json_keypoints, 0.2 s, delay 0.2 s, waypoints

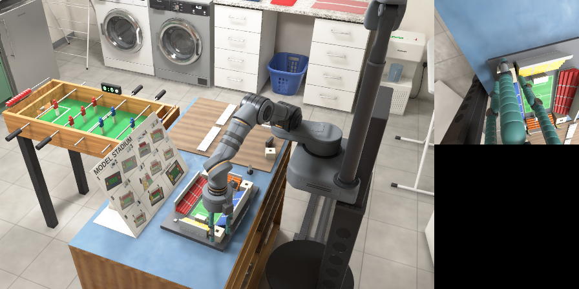R 316 452 51, 0 0 -100, 89 45 0, 60. Base. Camera -68 1370 1173, 31 -74 -60, -92 -39 1
{"arm": {"points": [316.0, 452.2, 170.8, 280.7, 434.2, 50.7, 351.6, 470.3, 50.8]}, "base": [0.0, 0.0, 0.000]}

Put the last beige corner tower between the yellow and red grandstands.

{"arm": {"points": [316.0, 449.4, 210.0, 280.9, 430.7, 90.0, 351.5, 467.4, 90.0]}, "base": [0.1, -0.6, 0.000]}
